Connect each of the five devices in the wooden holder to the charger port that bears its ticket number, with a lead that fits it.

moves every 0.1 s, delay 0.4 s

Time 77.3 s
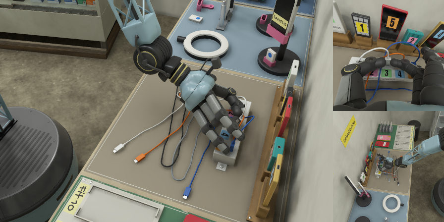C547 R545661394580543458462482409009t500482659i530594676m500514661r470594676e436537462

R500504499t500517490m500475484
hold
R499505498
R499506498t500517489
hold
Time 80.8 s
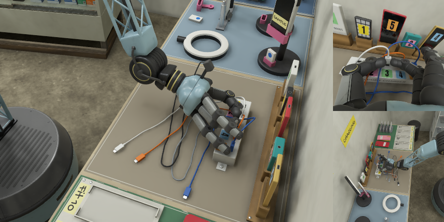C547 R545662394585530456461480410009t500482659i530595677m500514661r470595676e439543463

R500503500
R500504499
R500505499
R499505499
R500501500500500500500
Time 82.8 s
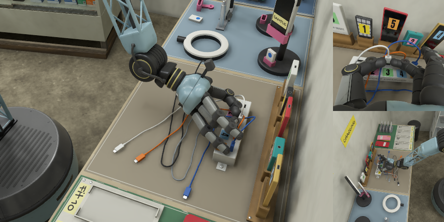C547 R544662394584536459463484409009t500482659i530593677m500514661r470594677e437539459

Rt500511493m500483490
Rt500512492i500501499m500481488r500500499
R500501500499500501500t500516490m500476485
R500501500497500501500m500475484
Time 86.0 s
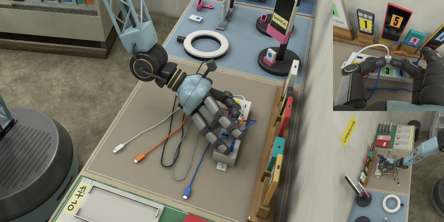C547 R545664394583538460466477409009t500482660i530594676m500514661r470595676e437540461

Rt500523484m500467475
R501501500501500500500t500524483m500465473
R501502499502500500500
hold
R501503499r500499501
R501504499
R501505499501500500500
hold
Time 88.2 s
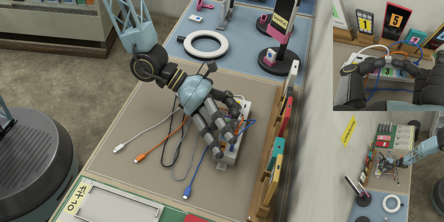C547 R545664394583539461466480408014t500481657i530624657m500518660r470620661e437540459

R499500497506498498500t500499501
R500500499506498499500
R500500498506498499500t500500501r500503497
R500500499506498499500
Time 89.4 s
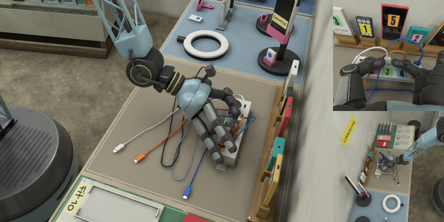C547 R545663393586541470470495405014t500480658i530625657m500518660r470623659e433536445

Rt500499500m500501500r500505494
R501499500500501499500t500495500m500505500r500505493
R501497500499502499500t500494500r500505493
R502495500497503499500r500505493
R503492500496504499500t500498500r500503496
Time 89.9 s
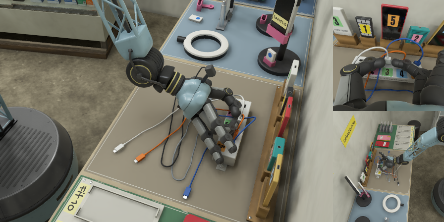C547 R545663393586541470469496405015t500480658i530625657m500518660r470623659e433536445

R503492500496504499500r500502498
R503494500497503499500
R501497500
Rr500503497
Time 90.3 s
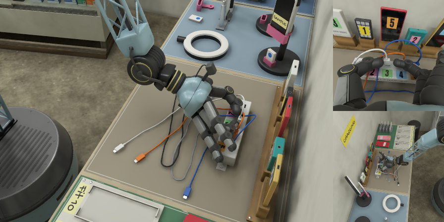C547 R545661393585539466466493406024t500475658i530625657m500522660r470623659e434536450

R500499500
hold
Rr500503497
hold
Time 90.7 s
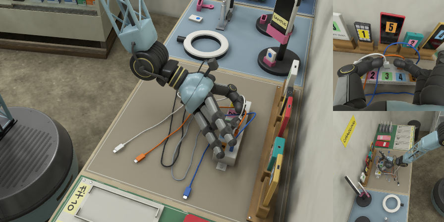C547 R546659393585538462463490408024t500475658i530625657m500522660r470621660e435536453

Rt500503500m500497500r500504496
R500501499t500505500m500495500
Rt500505500
R500501499t500504500m500495500
Rt500503500m500495500
Rt500503500m500495500
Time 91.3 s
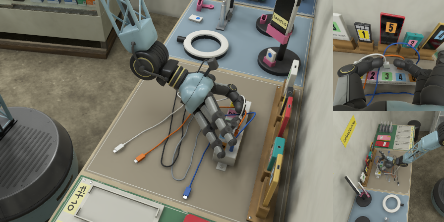C547 R546659393585538462463490408022t500476658i530625657m500521660r470620661e435536453

Rt500504500m500495500
R500502499t500504500m500495500
R499502498t500504500m500495500
R499503496t500504500m500495500
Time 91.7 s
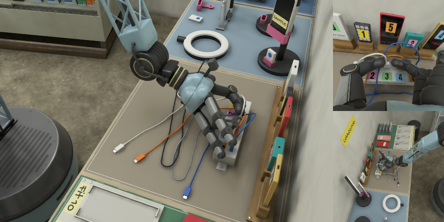C547 R546659393585537462463490408012t500480658i530625657m500515660r470620661e435536453

R499504496t500505500m500495500
R499505497t500499500m500495500
R498506497t500501499m500498499
R498508497t500505497i500496503m500492495r500503498
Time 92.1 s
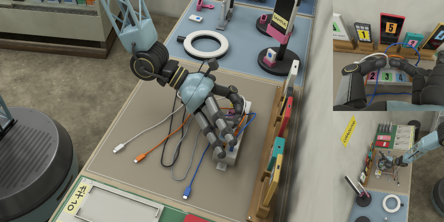C547 R546659393585537462463491408002t500484658i530625657m500509660r470620661e435536452

R498509497t500510495i500493506m500487491r500499501
R499509497t500512494i500492506m500483489r500495504
R499508497i500492506r500491507
R499508498i500492506r500491507
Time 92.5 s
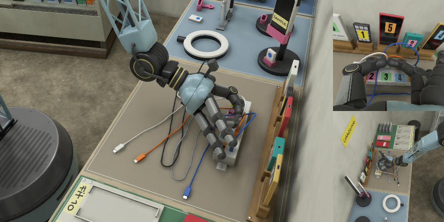C547 R546660392585537463463491407000t500484658i530624657m500506660r470620661e435537452

R499510497i500492505r500492505
R499511497i500492505r500494504
R499513497i500492505
R499514497499500501500i500492504r500494503
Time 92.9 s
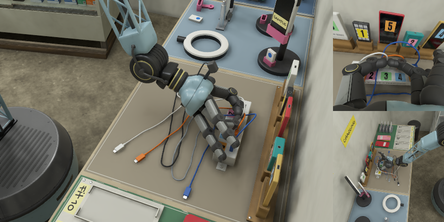C547 R546661392585537463463491407000t500485658i530615664m500506660r470615666e435537451

R499515497i500492504r500495503
R501502499500500500500i500493504r500495503
Rr500495502
Ri500496503r500497501
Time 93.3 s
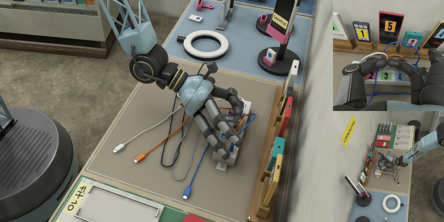C547 R546661392585536463463491407000t500485658i530604671m500506660r470607671e435538451

Rt500512494i500496502r500497501
R501502499r500495502
hold
hold
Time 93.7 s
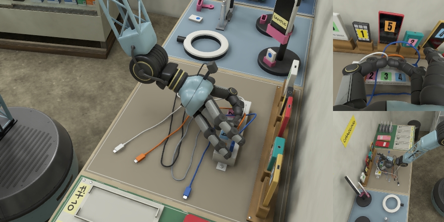C547 R546660392585537463463492407000t500485658i530598674m500506661r470600674e435537451

R501503498
R500504498
R500505497499500501500
R500506497
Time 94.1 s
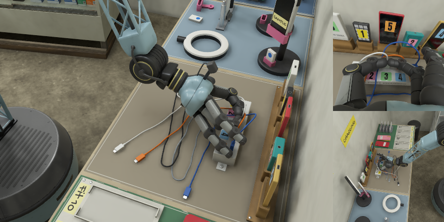C547 R546660392585537463463492407000t500485658i530595676m500507661r470597675e435537451

R499507496499500501500
R499508496
R499509495
R499509495499501502500
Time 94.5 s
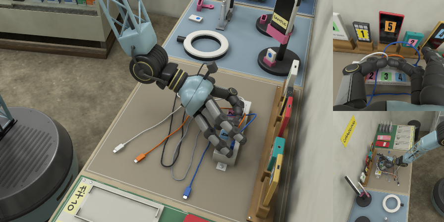C547 R546660392585537463463491407000t500485658i530595676m500507661r470596676e435537451

R498510495
hold
hold
R500506497
R501503499499500500500t500510494i500505498m500486490r500504498
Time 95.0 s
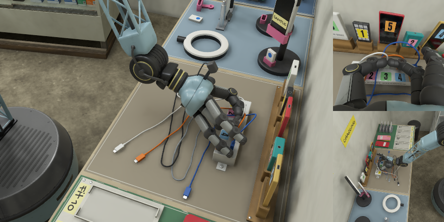C547 R546660392585537462463490408000t500485658i530595676m500507661r470595676e435537451

R501502500t500503497i500516492m500497495r500515492
Rt500497499i500522487m500507498r500522487
Rt500496500i500520487m500510500r500521487
Rt500495501i500515489m500511501r500517488
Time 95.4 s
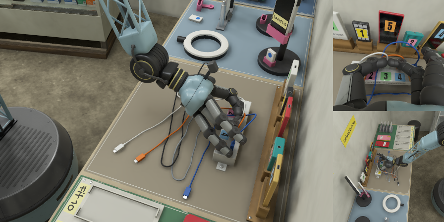C547 R546660392585537462463491408000t500485658i530595676m500507661r470596676e435537451

Rt500495501i500510492m500506501
Rt500496501m500501500
R497499501501500501500t500493501m500503500
R493496503t500492502
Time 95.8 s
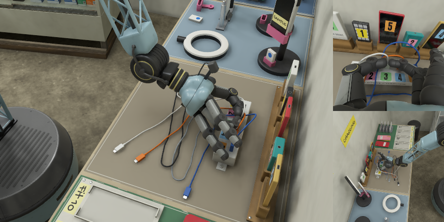C547 R546661392585537462463490408007t500484657i530617663m500513659r470618663e435537451

R488490505503501502500t500493502
R484484508506502504500t500498500
R481479509510504507500t500501500m500501500
R480477510513505509500e476459500
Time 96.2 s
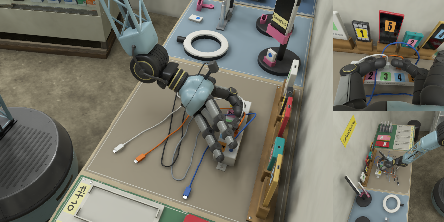C547 R546660392584538462463490408016t500479657i530624657m500518660r470623658e434536451

R482476511514505511500t500502500
R484476512515504512500
R485477512515505512500
R487478510514506512500
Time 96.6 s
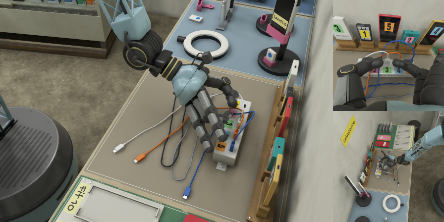C547 R537652396579549464458500409021t500476658i530624657m500520660r470623658e426521452

R489478513514506512500
R489479514513507512500
R490481514512509512500
R493483516512510512500
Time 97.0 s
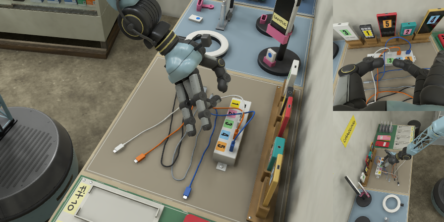C547 R531644401569566470452510413020t500477658i530624657m500520660r470623658e416507450

R494486517512511512500
R495488515511511511500
R497493516511511511500
R499499515511512511500
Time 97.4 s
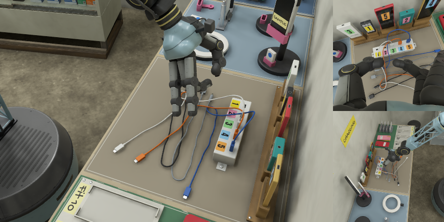C547 R527636407554581476440518422020t500477658i530624657m500520660r470623658e411501456

R500503515511512511500
R500506515511511511500e514515500
R501511514511511511500e515518495
R502515512511511510500
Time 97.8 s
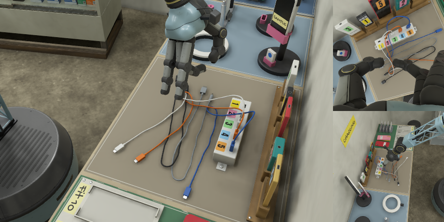C547 R524632414538591484425520437020t500477658i530624657m500520660r470623658e413502464

R503519513512511510500
R503521513512511510500
R502524510512511509500
R503527510512512509500
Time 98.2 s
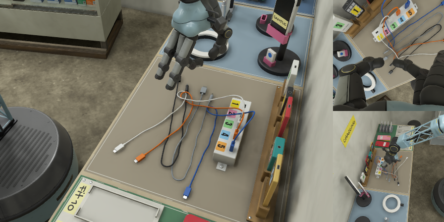C547 R524636420521598494413516454020t500477658i530624657m500520660r470623658e419509463

R503528510512512509500
R503529508512511509500
R502528507512511508500
R502528506512511508500
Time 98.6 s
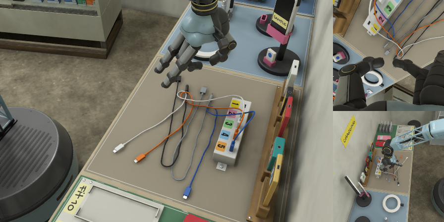C547 R525645426508599509405510472020t500477658i530624657m500520660r470623658e428522458

R502526505513511508500
R502524503513512508500
R502519501512511507500
R501514501510509506500
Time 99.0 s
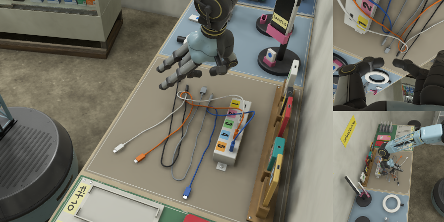C547 R526659430497596527400499492020t500477658i530624657m500520660r470623658e435537451

R500509500507506504500
R500505500504504503500
R500502500502502501500
hold
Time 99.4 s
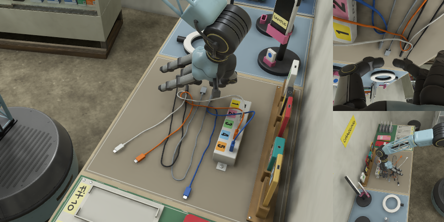C547 R527667432493590542401490505020t500477658i530624657m500520660r470623658e438551442

hold
hold
hold
R500501502
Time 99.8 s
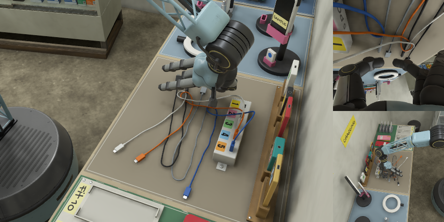C547 R527669432492588548402486510020t500477658i530624657m500520660r470623658e438554439

R500503503500499500500
R500504504
R500504504
R500504505
R500504505
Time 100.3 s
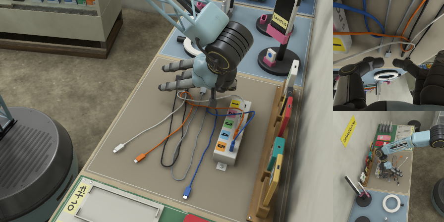C547 R527669432492588548401486509020t500477658i530624657m500520660r470623658e439554440

R500504504
R500503504
R500504504500499500500
R500504504
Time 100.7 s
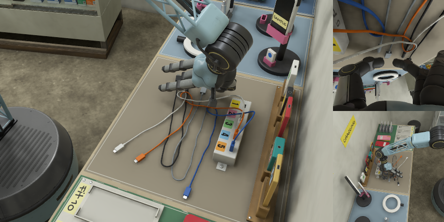C547 R527671434492588548401486509020t500477658i530624657m500520660r470623658e439555441

R500504504
R500504503
R500505502
R500506501
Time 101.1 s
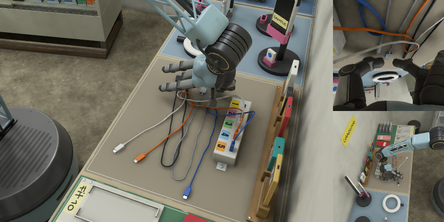C547 R527673436491588547401486508020t500477658i530624657m500520660r470623658e439556441

R500505500
R500505500
R500505500
R500500500
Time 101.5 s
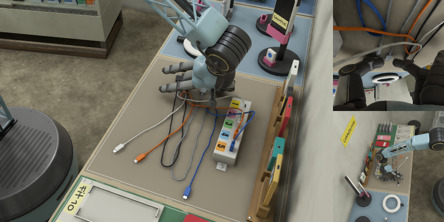C547 R527675437491588547401486508020t500477658i530624657m500520660r470623658e440557442

hold
Rt500499501
R499500500
hold
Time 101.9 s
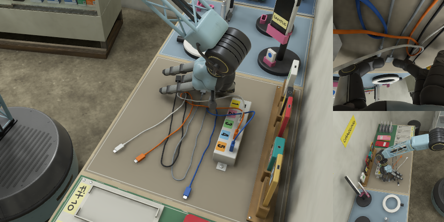C547 R527676437492588547401486508020t500478657i530624657m500520660r470623658e440558442

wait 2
R499500499
R499500498
R498499496501500500500
R498500495
R497500495
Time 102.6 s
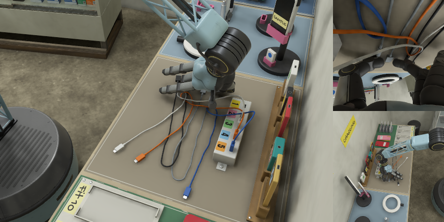C547 R527676437491588547401486508020t500477658i530624657m500520660r470623658e440557441

R497500495
R498500496
R499501497
hold
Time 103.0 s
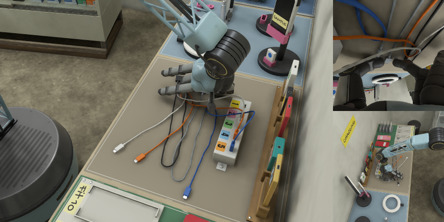C547 R526676435491587548401486508020t500477658i530624657m500520660r470623658e440557440

hold
Rt500502500m500498500
Rt500505500m500495500
hold
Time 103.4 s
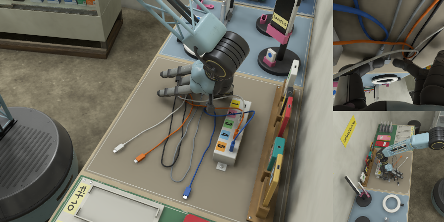C547 R526676434491587548401486508020t500477658i530624657m500520660r470623658e439557439

R500501500t500504500m500495500
Rt500503500m500495500
Rt500499500m500498499r500501499
Rt500501498i500498502m500496497r500499501
Ri500495504r500497503
Rt500503498i500494505m500495498r500496503
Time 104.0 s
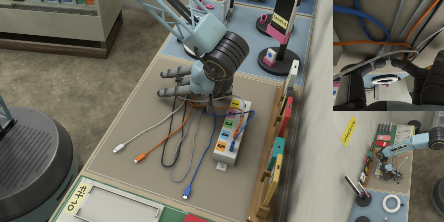C547 R526676434491587548401486508012t500481658i530624657m500516660r470623658e439557439

Ri500495504r500495504
Rt500504499i500492506m500494498r500494505
Ri500492506m500495498r500492506
Ri500492506m500494498r500492506
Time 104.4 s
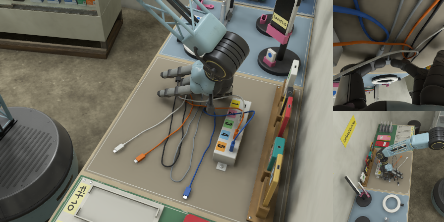C547 R526676434491587548401486508011t500481657i530620661m500515659r470620661e439557439

R500500500t500505498i500492505m500492497
R500498500i500496503m500491496r500498501
R500495500t500506497i500499501m500490495r500501499
R500488500499499499500t500507496m500489494
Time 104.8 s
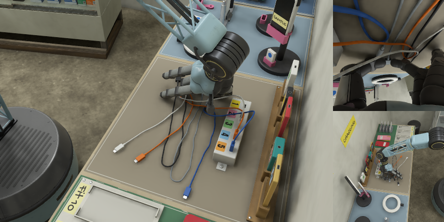C547 R526676434491587548401486508010t500482657i530612667m500515659r470612667e439557439

R500481499497497498500t500508496i500502498m500488494r500499500
R501476498494495496500i500501499m500489494r500496503
R501475497492493495500i500498501r500493504
R501476497490490493500i500493504m500487494r500492504
